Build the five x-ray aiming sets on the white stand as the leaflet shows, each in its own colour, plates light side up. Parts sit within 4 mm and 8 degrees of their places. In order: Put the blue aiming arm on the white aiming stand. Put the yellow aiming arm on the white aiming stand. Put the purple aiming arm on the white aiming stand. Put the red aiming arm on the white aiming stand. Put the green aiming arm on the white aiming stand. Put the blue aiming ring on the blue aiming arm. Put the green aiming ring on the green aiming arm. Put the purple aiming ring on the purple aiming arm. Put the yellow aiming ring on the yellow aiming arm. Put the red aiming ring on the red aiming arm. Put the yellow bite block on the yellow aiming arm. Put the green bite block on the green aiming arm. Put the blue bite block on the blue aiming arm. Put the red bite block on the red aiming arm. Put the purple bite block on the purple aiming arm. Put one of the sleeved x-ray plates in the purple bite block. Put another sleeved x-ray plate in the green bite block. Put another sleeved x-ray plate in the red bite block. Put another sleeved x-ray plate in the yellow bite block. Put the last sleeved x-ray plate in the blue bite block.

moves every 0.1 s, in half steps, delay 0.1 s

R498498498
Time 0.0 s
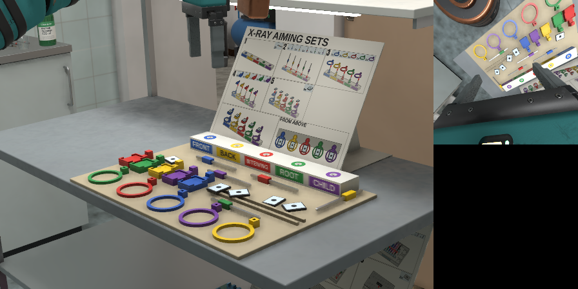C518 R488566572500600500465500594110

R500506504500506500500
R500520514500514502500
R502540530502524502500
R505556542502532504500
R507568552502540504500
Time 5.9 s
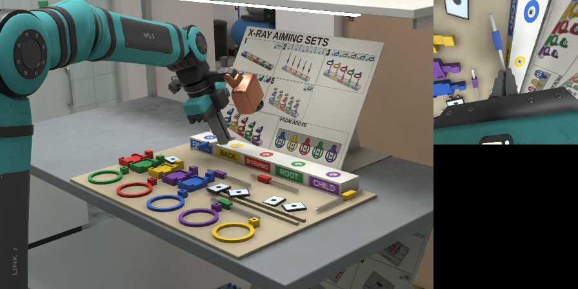C518 R495621631542589517539466586004

R492466530501470456500
R494464528501470456500
R492464528499470456500
R490462526499470456500
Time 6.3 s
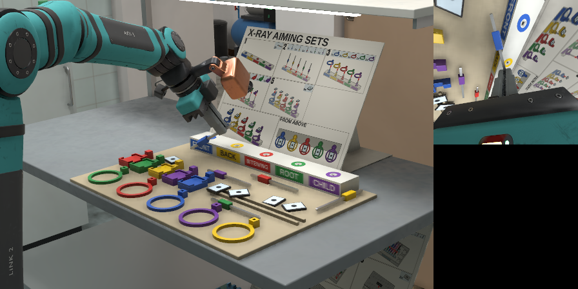C518 R494616636558578524516460590004

R488460528499470454500
R488456528499470456500
R486456528497470456500
R484456528497470456500
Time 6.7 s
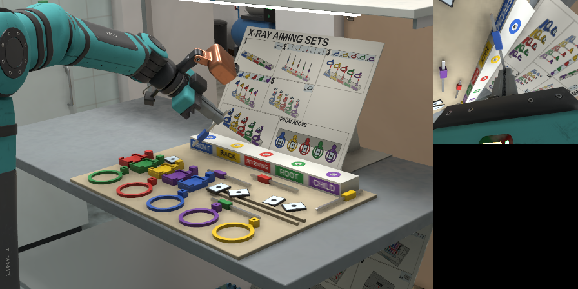C518 R493610641571562534491461592004

R482458528497470456500
R480460528497470456500
R482460528495470456500
R482464530493470456500
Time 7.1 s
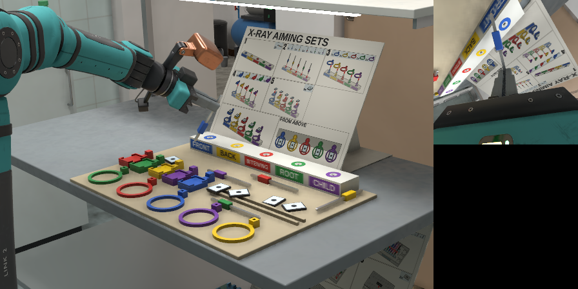C518 R490604646577546544468469589004

R483468532493470454500
R485474532493472454500
R485480532493472454500
R487486532493472456500
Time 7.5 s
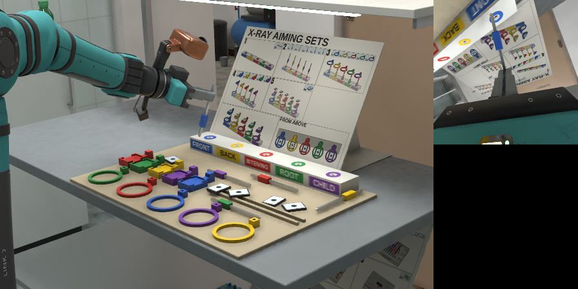C518 R488600651579528554448483584004

R486488530493472458500
R488492524493476464500
R490492518494480470500
R494494510
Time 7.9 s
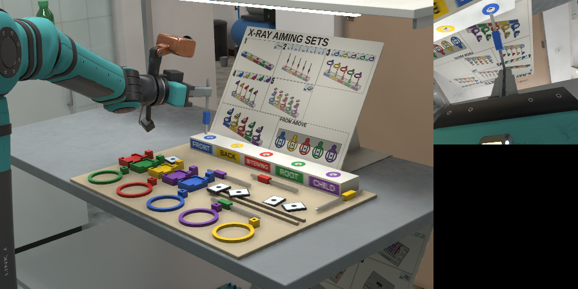C518 R486599655576517563437497577004

R496496504498494490500
hold
hold
hold
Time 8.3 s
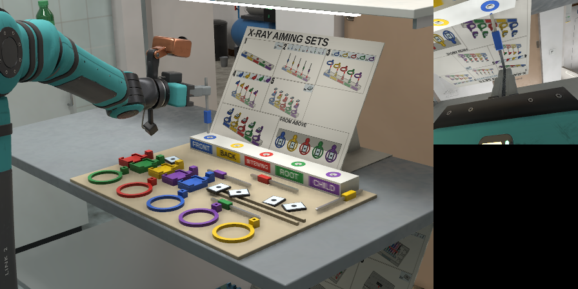C518 R486599656575514565435500576004

R504502502
R506508504500500498500
R508516506
R504522502
R502528500
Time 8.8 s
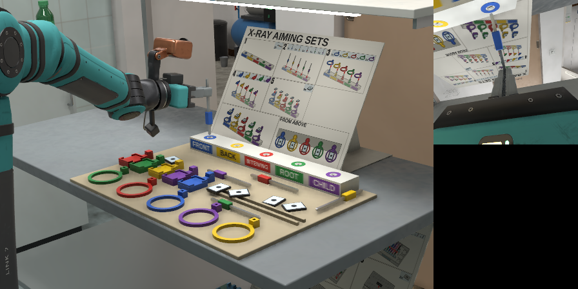C518 R487602657575514565435501576004

R500534496
R500534498
R500528498
hold
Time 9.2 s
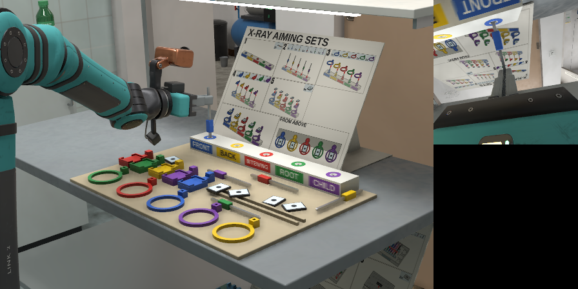C518 R487607657575514565435501576004

hold
hold
R500498498
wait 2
R500498498500500498516
hold
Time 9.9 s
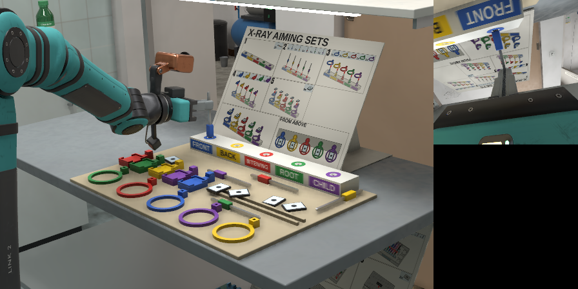C518 R487608657575514565435501576012

hold
hold
hold
hold
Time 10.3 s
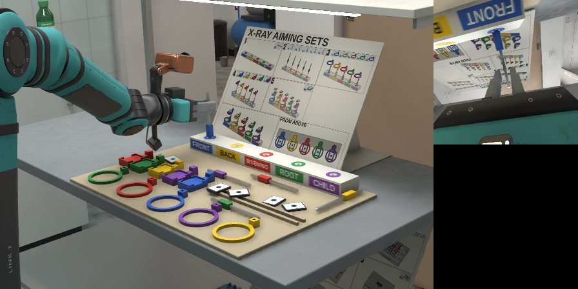C518 R487608657575513565435501576020

hold
R478500478496500502500
R463502457490502506500
R467504427480506510500
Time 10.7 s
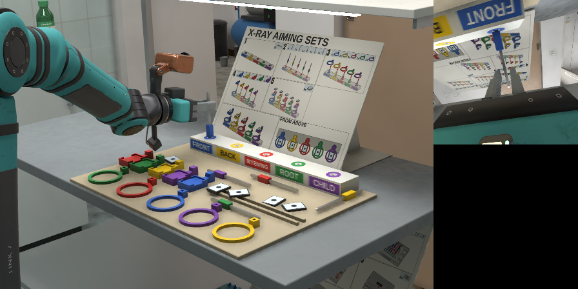C518 R486609656575514564435501576020

R492504406474510514500
R532508389470512516500
R564508381468514519500
R586510377468516521500
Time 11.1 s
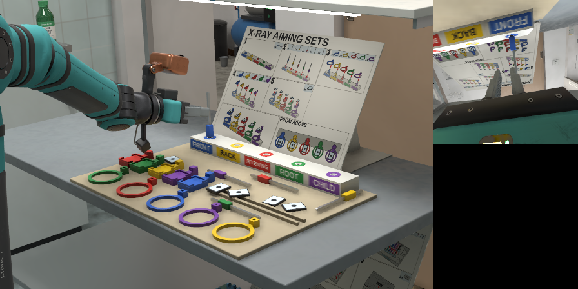C518 R487610640577530557439508579020

R596510378468516523500
R602510382470514524500
R606510384472510526497
R606510386476506526497
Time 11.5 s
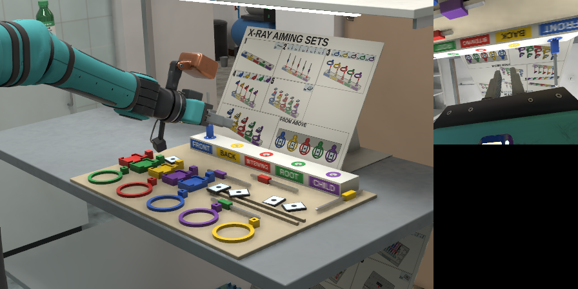C518 R503612621575548544443514581020

R604512388480502526500
R602512390484498526500
R602514390490494526500
R600516388496490524500
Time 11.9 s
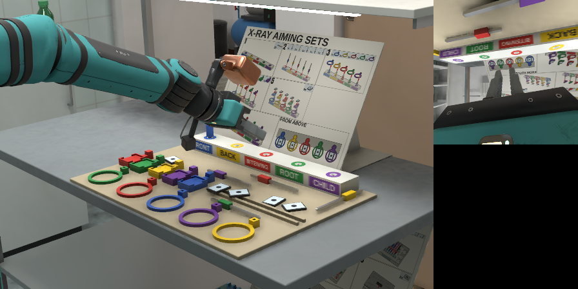C518 R517614606568561539442513580017

R598520388500490520500
R594524386506490514500
R592530388510490510500
R590534389512492504500
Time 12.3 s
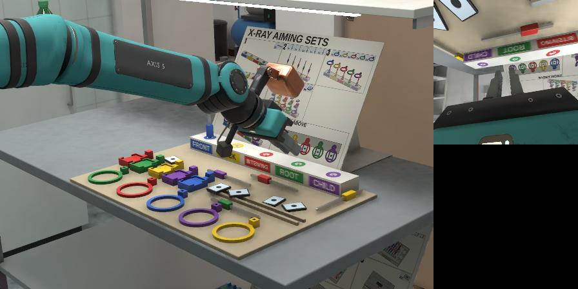C518 R534619586558568545436505576017

R586536391512494500500
R572534405510498498500
R559528423508502496500
R535520449
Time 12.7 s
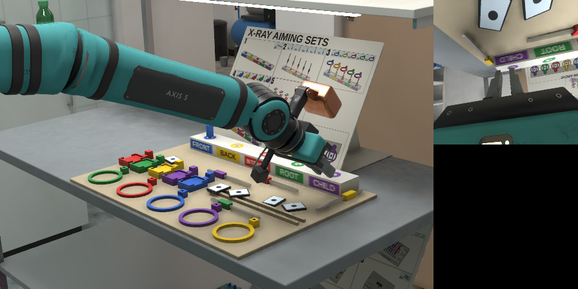C518 R547625571557565550434500575017

hold
hold
hold
hold
